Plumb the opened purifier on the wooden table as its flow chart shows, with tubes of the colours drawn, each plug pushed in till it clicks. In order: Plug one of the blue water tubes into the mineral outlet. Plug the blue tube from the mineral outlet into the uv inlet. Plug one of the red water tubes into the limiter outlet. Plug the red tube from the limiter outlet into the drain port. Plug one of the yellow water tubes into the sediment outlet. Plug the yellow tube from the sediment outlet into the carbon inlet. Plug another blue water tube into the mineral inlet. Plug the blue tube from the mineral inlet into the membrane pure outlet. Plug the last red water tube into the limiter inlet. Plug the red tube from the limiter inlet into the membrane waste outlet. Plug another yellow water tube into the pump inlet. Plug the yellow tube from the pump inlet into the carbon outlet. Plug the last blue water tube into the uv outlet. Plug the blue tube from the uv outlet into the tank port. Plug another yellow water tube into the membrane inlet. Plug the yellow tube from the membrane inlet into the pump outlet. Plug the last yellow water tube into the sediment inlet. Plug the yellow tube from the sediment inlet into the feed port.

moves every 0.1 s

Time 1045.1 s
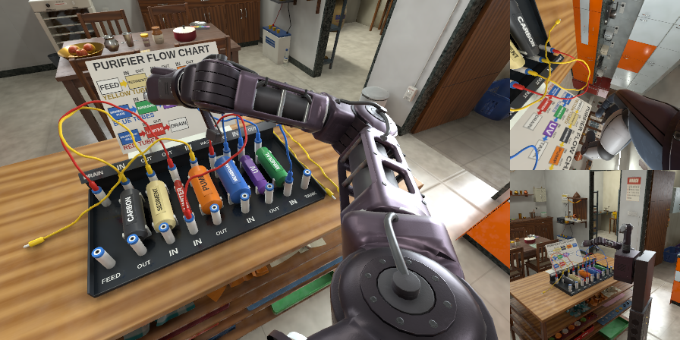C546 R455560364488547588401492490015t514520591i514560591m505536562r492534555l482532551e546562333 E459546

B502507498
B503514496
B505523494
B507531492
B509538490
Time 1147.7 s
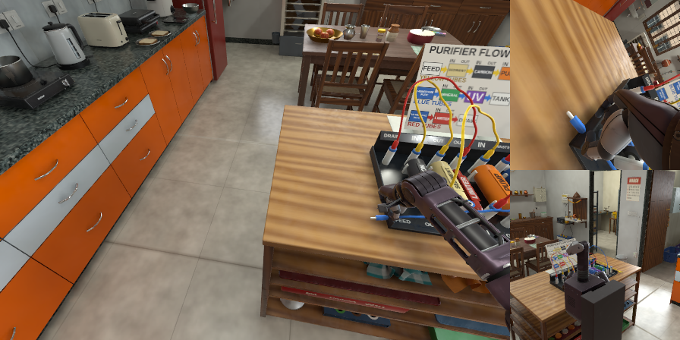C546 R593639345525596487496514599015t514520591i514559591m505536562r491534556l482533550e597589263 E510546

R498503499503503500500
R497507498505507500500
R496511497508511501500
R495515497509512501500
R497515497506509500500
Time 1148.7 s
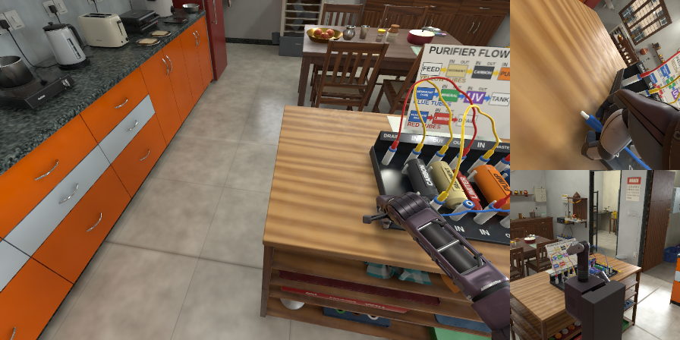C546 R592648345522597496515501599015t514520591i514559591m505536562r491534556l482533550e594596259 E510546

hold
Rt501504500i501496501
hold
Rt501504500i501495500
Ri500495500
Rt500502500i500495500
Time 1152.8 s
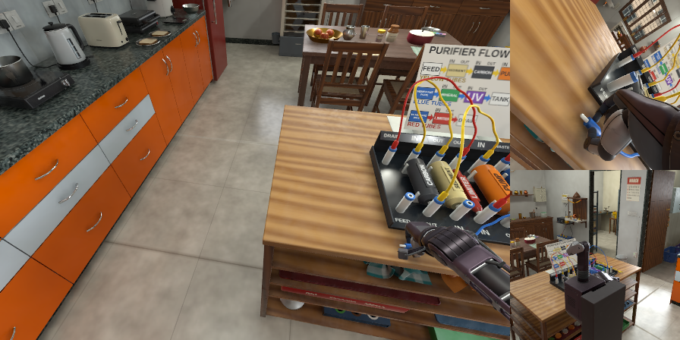C546 R604649324522597496515501599005t514526591i515548592m505538553r492536547l482535543e606588239 E510546

Rt500497500i499503500
R499504500t500494500i499506500
Rt500489501i499513499m500499504r500499504l500499503
R498500500t500493500i499510499m500498506r500499503
Rt500499500m500498506r500498506l500498505
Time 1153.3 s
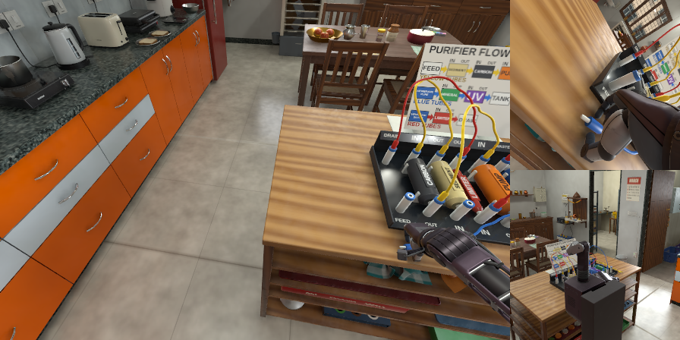C546 R604650323522597495515502599019t513516591i514559591m505537556r492535549l482534545e606589239 E510546

Ri500501500m500500506r500500503l500500503
Rm500500504r500500503l500500503
R499499500r500500502
R499494500
R499488500r500499502l501499502
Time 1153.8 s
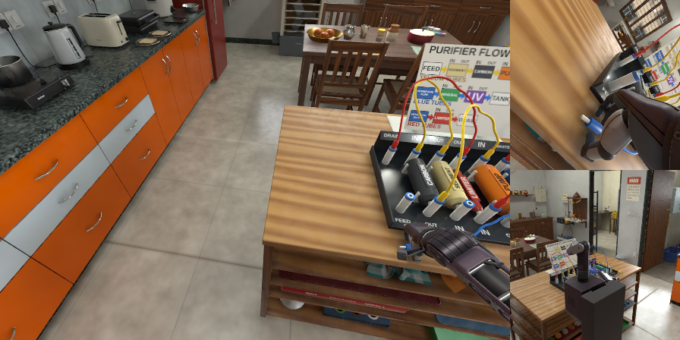C546 R604649323522597495515502599017t514519591i514560591m505536562r492534554l482534549e606588239 E510546

R501485499500499504500
R503486499500498508500
R506489500501497512500i500499500
R508492500501497515500
R508494500501497516500
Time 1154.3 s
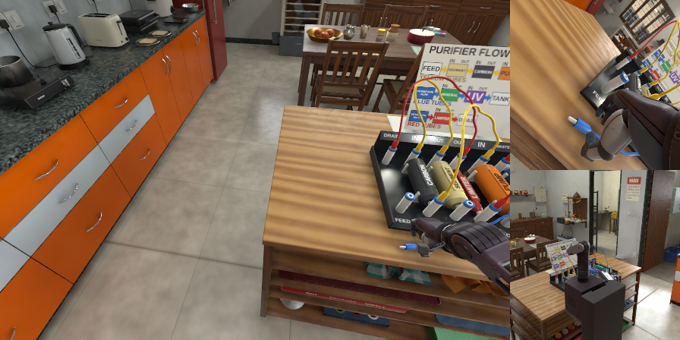C546 R606644323506600496511503599016t514519591i514559591m505536562r492534555l482533550e609582237 E510546

R508494500501497516500t501501499
R508494500501497517500t501501500
R508494500501496517500t500501500
R508495500502496517500
R507495500502497517500
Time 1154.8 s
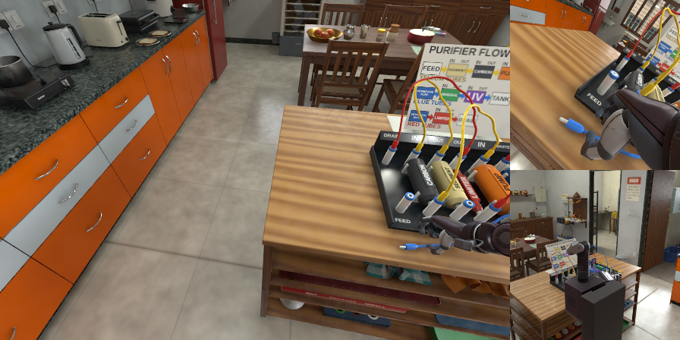C546 R610641324477597498503503600015t514520591i514559591m505536562r492534555l482533550e610581238 E510546

R506496500501497515500
R504497500501497511500
R502498500501498506500
hold
hold
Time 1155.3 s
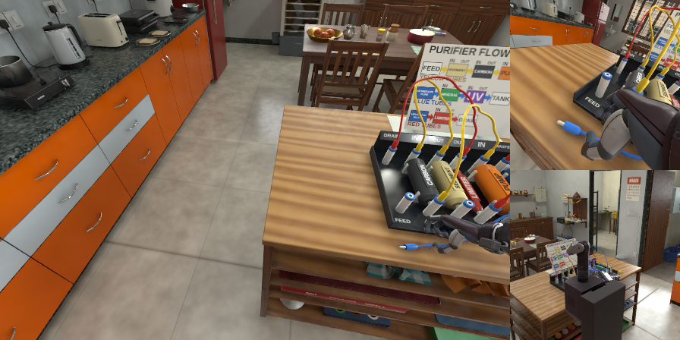C546 R611639324461592498499501600015t514520591i514559591m505536562r492534555l482533550e608583241 E510546

hold
hold
R499499499
hold
hold
R499499500
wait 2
R494505499500499503500
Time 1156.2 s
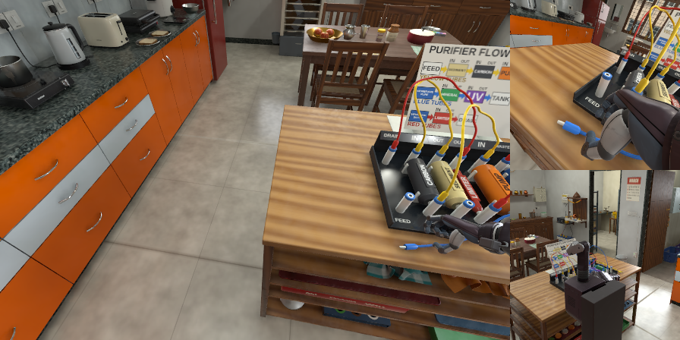C546 R611639323461592498499502600015t514520591i514559591m505536562r492534555l482533550e608583241 E510546

R489510499500498505500
R485515499499497507500
R484518499499496507500
R485518499500497506500
R488515499
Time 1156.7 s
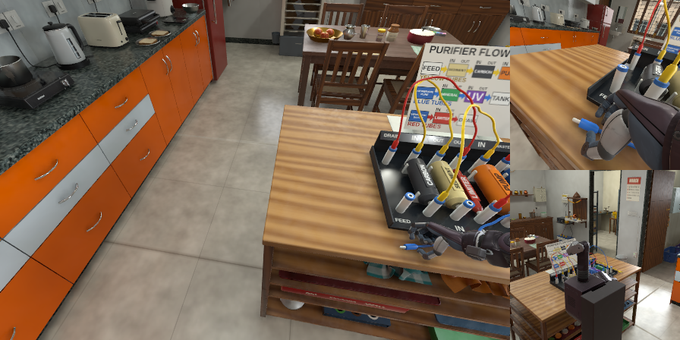C546 R604648323450587495494502600015t514520591i514559591m505536562r492534555l482533550e604589244 E510546

R493510499500500501500
R496506499
R498503499
hold
Rt501505500i501495501
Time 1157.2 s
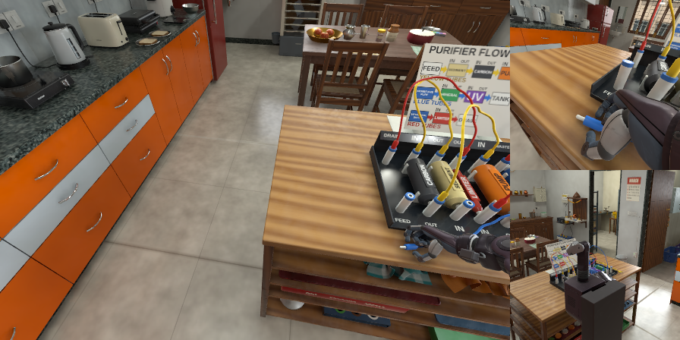C546 R603650323450587495494502600015t514520591i514559591m505536561r492534555l482533550e603591244 E510546

hold
Ri500495500
Ri500494500
Rt500501500i500494500
Rt500501500i501495500
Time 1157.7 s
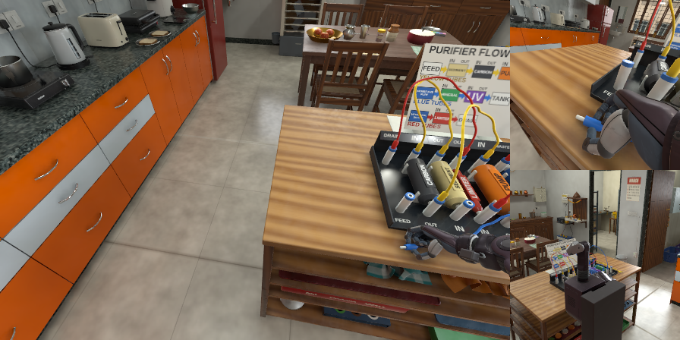C546 R603650323450587495494502600006t515525591i515551592m505536561r492534555l482533550e603591244 E510546

Rt500503500i500499500
Rt500502499i501496498
Rt501510495i502488493m500500499r500500498l500500498
Rt502518490i504481488m500500498
Rt503520488i505480486m500500497r500500497
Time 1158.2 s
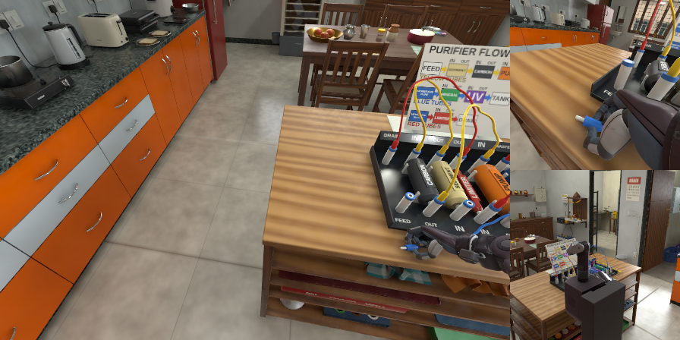C546 R603650323450587495494502600003t515527590i515547591m506536559r492534554l482533549e603591244 E510546

R498497500l501500498
R499492500m500500497r500500498
R501485500r500500498l501500498
R503480500m500500497r500500498l500500498
R504480500e507488498
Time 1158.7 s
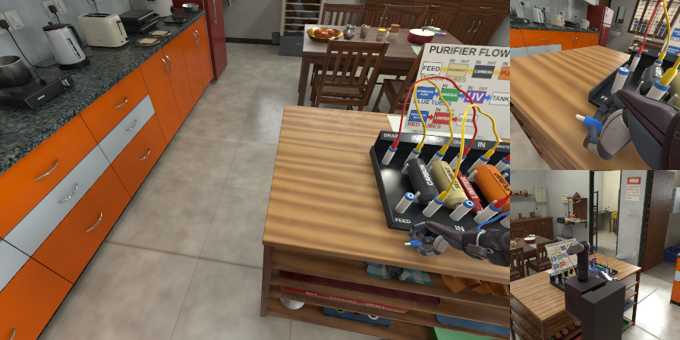C546 R604645323450587495494502600002t515527590i515547591m506536556r492534551l483533546e605589243 E510546

R503483500m500500498r500500498l500500498e506489499
R502490500
hold
Rm500501499r499501499l500501499
hold
R499498499
R500495499501499499500
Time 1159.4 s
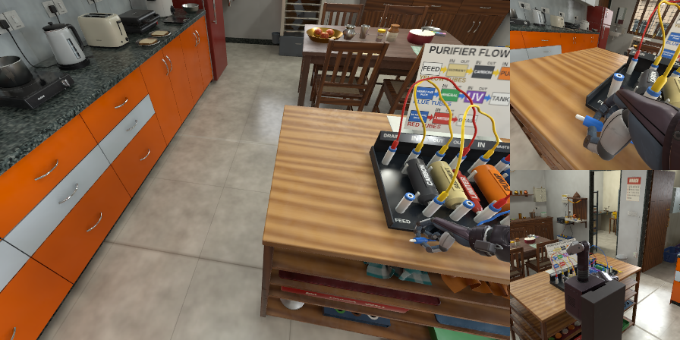C546 R605641323450587495494502600002t515527590i515547591m506537553r491534548l482534544e606586242 E510546

R501491498502497497500m500501499r500501499l500501499
R503485497504495495500
R505479496507493492500
R506476495509491489500
R505476494509490488500
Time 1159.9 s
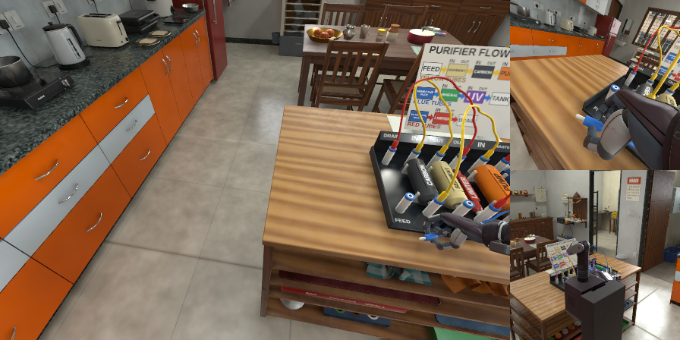C546 R608633321461592499484494598003t515527590i515547591m506538552r492535547l482535543e609582238 E510546

R506476495510490487500
R506477495510490487500
R505478495509490487500
R505477495509489486500
R505477496509489486500
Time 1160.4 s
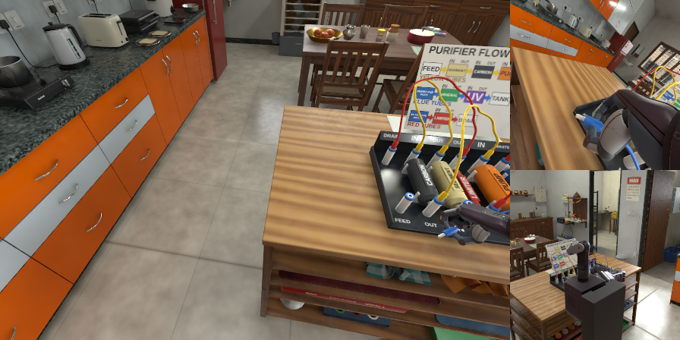C546 R612622319483598510463484592003t515527590i515547591m506538552r492535547l482535543e613574231 E510546

R505477496508490486500
R505478495508490486500
R505478495508490486500
R505477495508490486500
R505478495507490485500
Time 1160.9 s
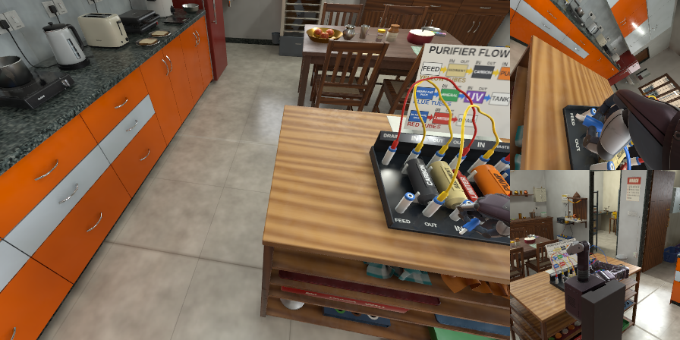C546 R616610317505597524443483580003t515527590i515547591m506538552r492535547l482535543e615565225 E510546

R506477496507490485500
R505478496507490485500
R505477496507490485500
R505478495506490485500
R505479495506491486500
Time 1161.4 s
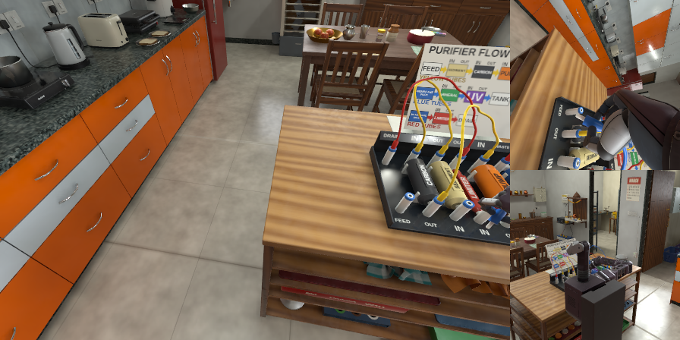C546 R620598316525589539426492567003t515527590i515547591m506538552r492535547l482535543e616553220 E510546

R504481496505493487500
R503485497503495491500
R502490498502497495500
R501496500501498498500
hold
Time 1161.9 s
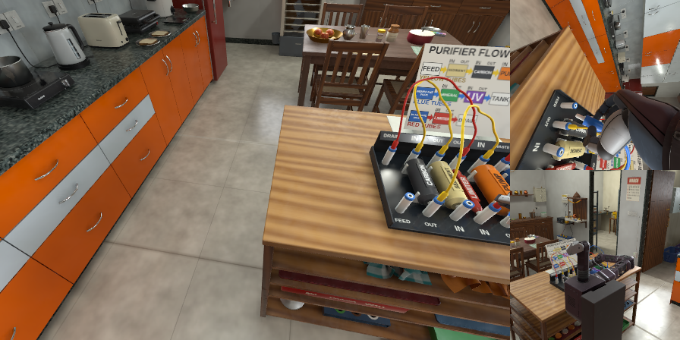C546 R622592314534582546420500560003t515527590i515547591m506538552r492535547l482535543e615545218 E510546

hold
R498499500
hold
hold
hold
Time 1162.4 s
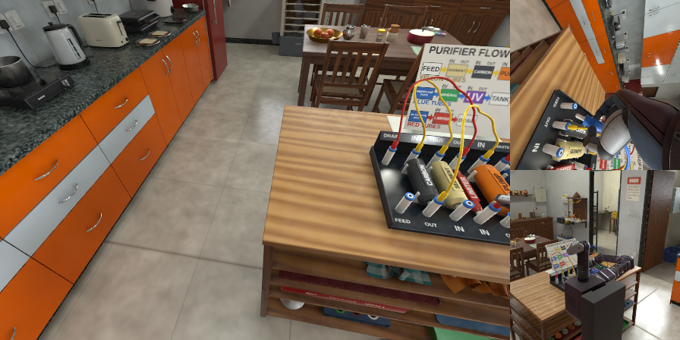C546 R622591314534582546420500559003t515527590i515547591m506538552r492535547l482535543e615546218 E510546

hold
B499499501
B498496502
B496493503
B495490504
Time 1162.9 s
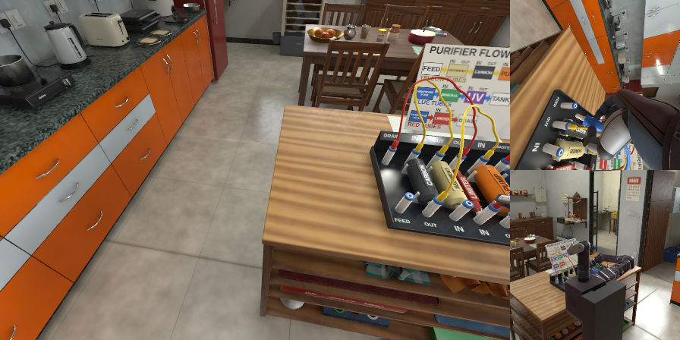C546 R622591314534582546420500560003t515527590i515547591m506538552r492535547l482535543e616546218 E510546

Rt501519489r500501499 B493488506
B492485508
R499499500500500499500 B490482509
R499499500 B489478510
B487476511
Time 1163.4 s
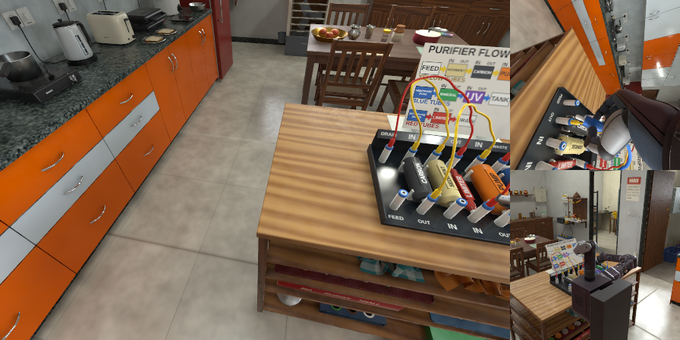C546 R622591314534582546420500560003t514527590i515548591m506538552r492536547l482535543e616546218 E510546

B486474512
B484471514
B483468515
B482466516
B481464517
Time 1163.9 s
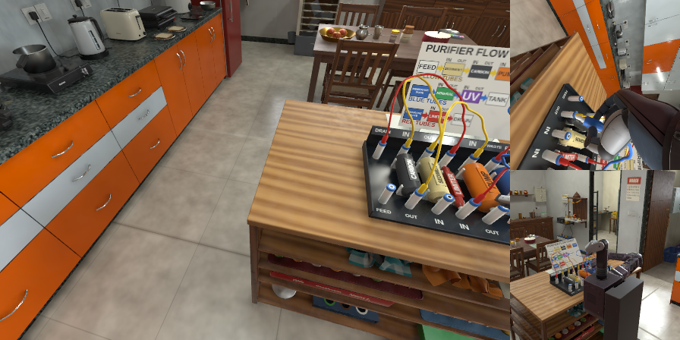C546 R622591314534582546420500559003t514527590i515548591m506538552r492536547l482535543e616546218 E510546

B480461519
B478459520
B477456521
B476454522
B475451523
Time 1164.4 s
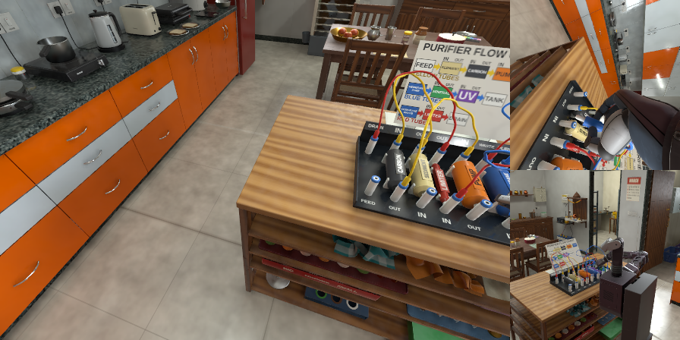C546 R622591314534582546420500559003t514527590i515548591m506538552r492536547l482535543e616546218 E510546

B473450524
B473449524
B473447525
B472445526
B471444527
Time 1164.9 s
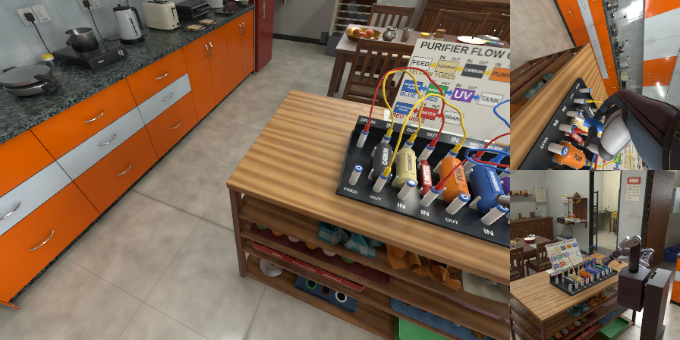C546 R622591314534582546420500559003t514527590i515548591m506538552r492536547l482535543e616546218 E510546

B470442527
B469440528
B468440529
B468438530
B468437530
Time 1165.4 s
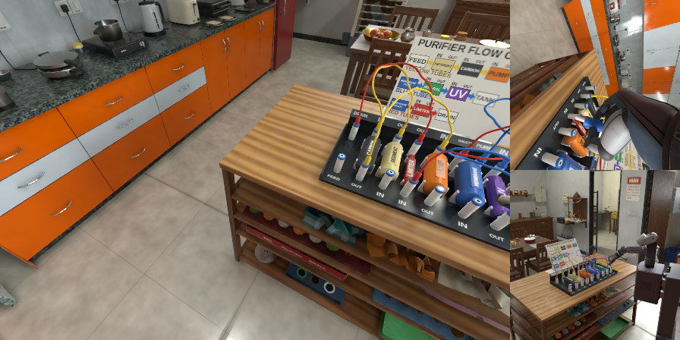C546 R622591314534582546420500559003t514527590i515548591m506538552r492536547l482535543e616546218 E510546

B467436530
B467436530
B466435531
B466435531
B466434531
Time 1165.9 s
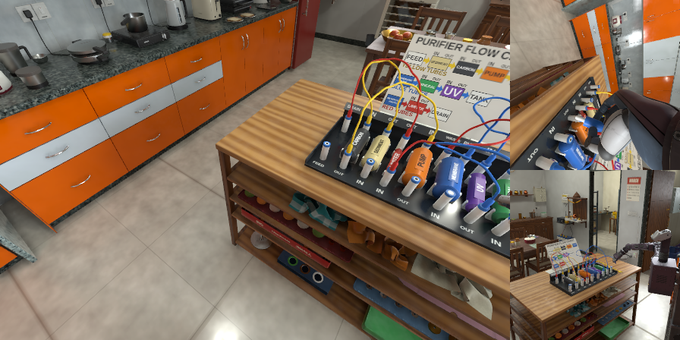C546 R622591314534582546420500559003t514527590i515548591m506538552r492536547l482535543e615546218 E510546

B466433531
B466434532
B467435531
B466434531
B467435531
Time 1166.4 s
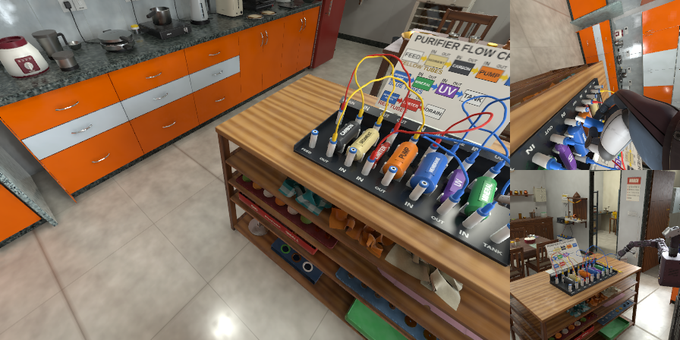C546 R622591314534582546420500559003t513527590i515548591m506538552r492536547l482535543e615546218 E510546

B467435531
B467436530
B467437530
B468437530
B468439529
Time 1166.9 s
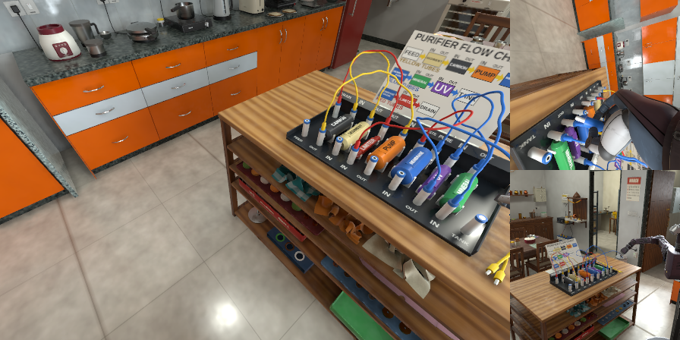C546 R622591315534582546420500559003t513527590i515548591m506538552r492536547l482535543e615546218 E510546

Rt505519489 B469440528
B469441528
B470442528
B470443527
B472445526
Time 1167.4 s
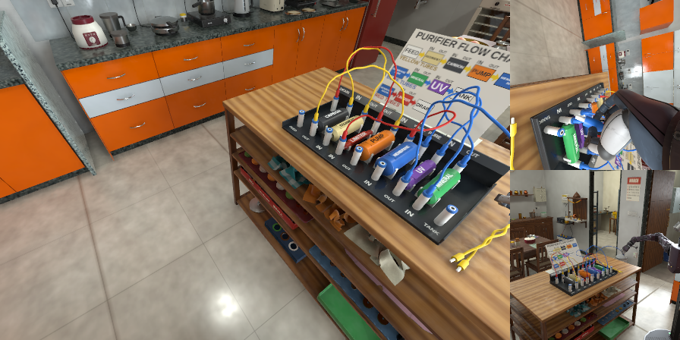C546 R622591314534582546420500559003t514527590i515547591m506538552r492536547l482535543e615545218 E510546

B473447525
B473448525
B474451523
B475453522
B476455521
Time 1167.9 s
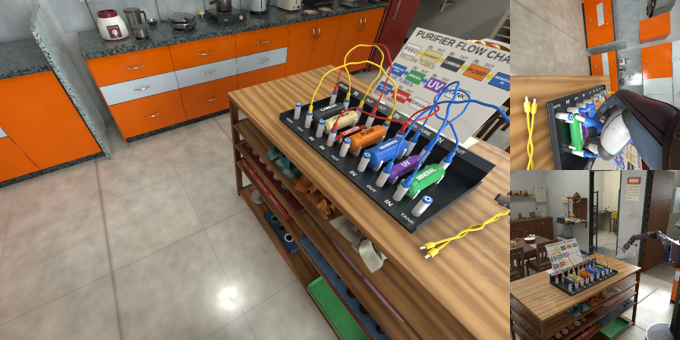C546 R622591315534582546420500559003t514527590i515547591m506538552r492536547l482535543e615545218 E510546

B477457521
B478458520
B480461519
B481463518
B482466516
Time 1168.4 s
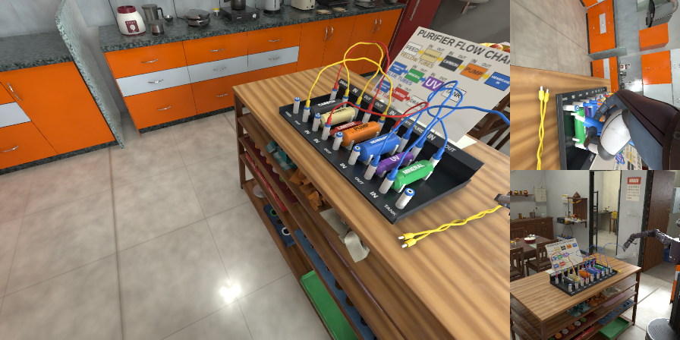C546 R622591315534582546420500559003t514527590i515547591m506538552r492536547l482535543e615545218 E510546

B483469515
B485472514
B486474512
B487476511
B489479510
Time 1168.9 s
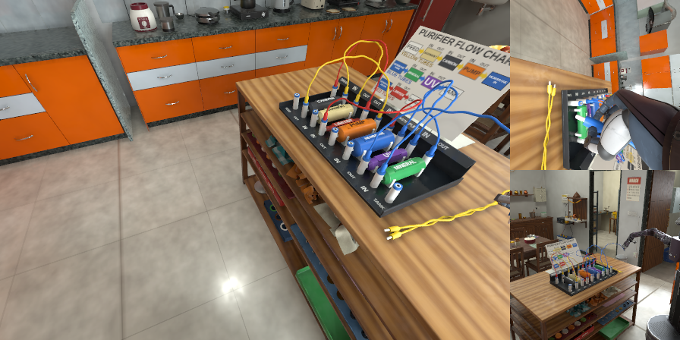C546 R622591314534582546420500559003t514527590i515547591m506538552r492536547l482535543e615545218 E510546

B490482509
B492485507
B494488506
B495491504
B496493503
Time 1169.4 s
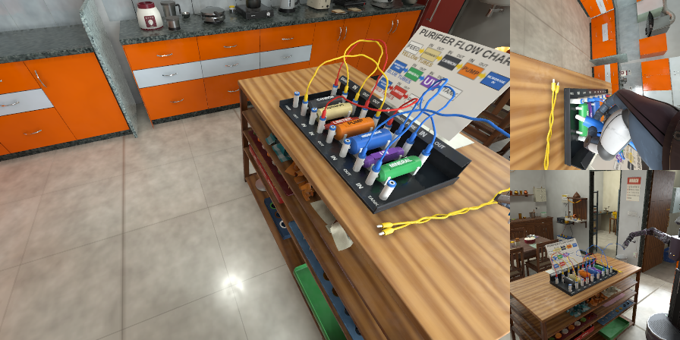C546 R622591314534582546420500559003t514527590i515547591m506538552r492536547l482535543e615545218 E510546

hold
hold
hold
hold
hold
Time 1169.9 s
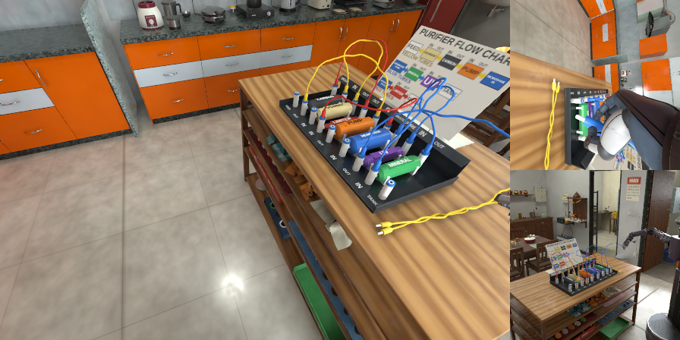C546 R622591314534582546420500559003t514527590i515547591m506538552r492536547l482535543e616545218 E510546

hold
R496501504501500500500
R492503509503499499500
R486506518505498498500
R481509526508497498500
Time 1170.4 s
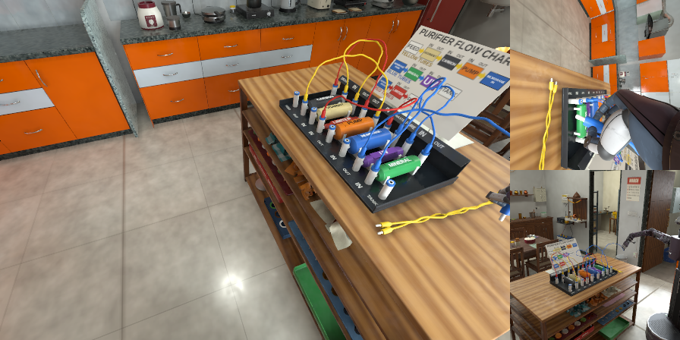C546 R620593318535580550419499558003t515527590i515547591m506538552r492536547l482535543e616551220 E510546

R476513533510496497500
R473514537512496496500
R471515539512496496500
R472515539512496496500
R475518540511496496500
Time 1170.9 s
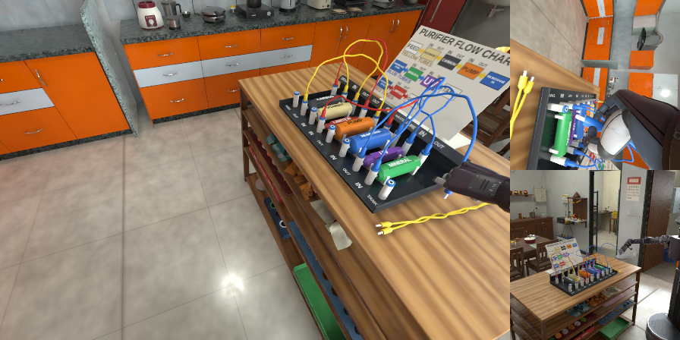C546 R607600338534566566415493551003t515527590i515547591m506538552r492536547l482535543e612575232 E510546

R478520540509497497500
R483522540507499498500
R489525539504500498500
R495527537502500499500
R500526533
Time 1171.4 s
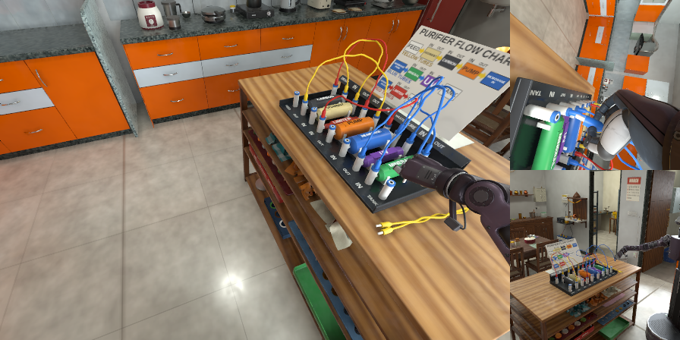C546 R599612359534558574413491548003t515527590i515547591m506538552r492536547l482535543e602590251 E510546

R502522526
R503517519
R503511511
R502506505
hold
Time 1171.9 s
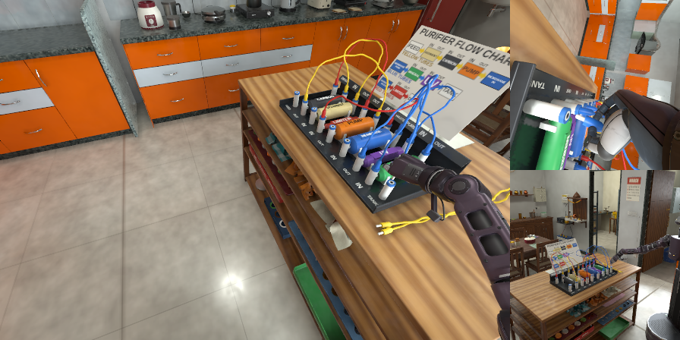C546 R601620368534558574413490548003t515527590i515547591m506538552r492536547l482535543e595593261 E510546

hold
R499499499
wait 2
R500502498
R500506497
R500506497
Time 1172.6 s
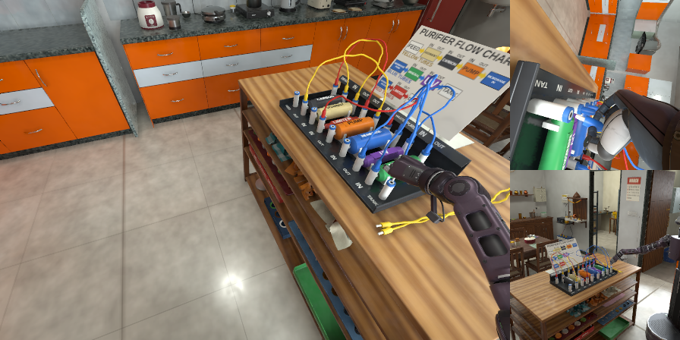C546 R601621368535558574413491548003t515527590i515547591m506538552r492536547l482535543e594593261 E510546

R499504499
R499503500
R499502500
R500501501
R500501501
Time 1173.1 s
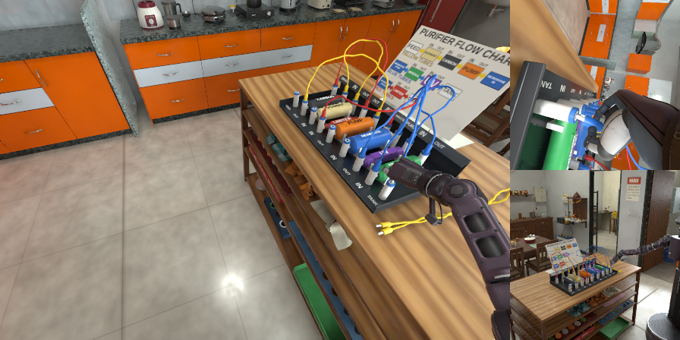C546 R601623368535558574413490548003t515527590i515547591m506538552r492536547l482535543e593594261 E510546

R500501501
R500501500501500499500
R498501498503500498500
R497501496504500496500
R496501495505501495500
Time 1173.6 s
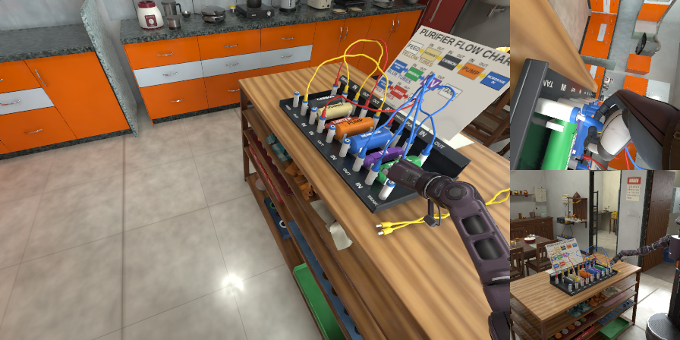C546 R601624368536554576413491548003t515527590i515548591m506538552r492536547l482535543e593595260 E510546

R496501495505501495500
R496501495505501495500
R496501496505500496500
R497501497503500497500
hold
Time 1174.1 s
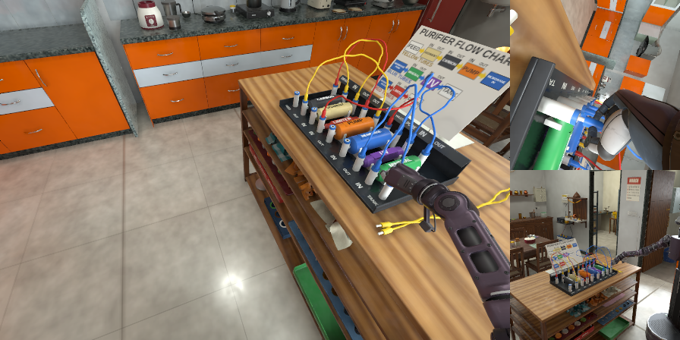C546 R600623366541545580413494548003t514527590i515548591m506538552r492536547l482535543e593598256 E510546

hold
hold
hold
hold
hold
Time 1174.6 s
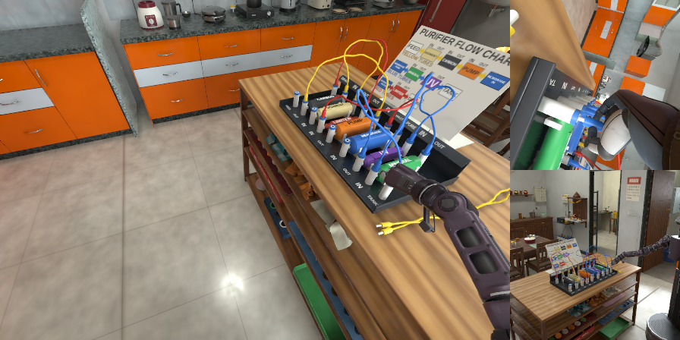C546 R600623366541545580413494548003t514527590i515548591m506538552r492536547l482535543e593598256 E510546

hold
hold
hold
hold
hold
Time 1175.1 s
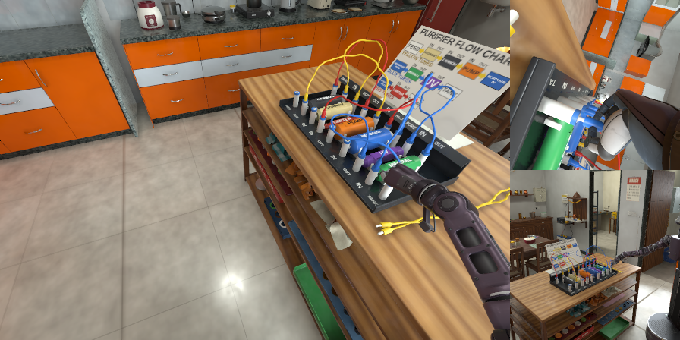C546 R600623366541545580413494548003t514527590i515548591m506538552r492536547l482535543e593598256 E510546

hold
hold
hold
R499502498
R499505498
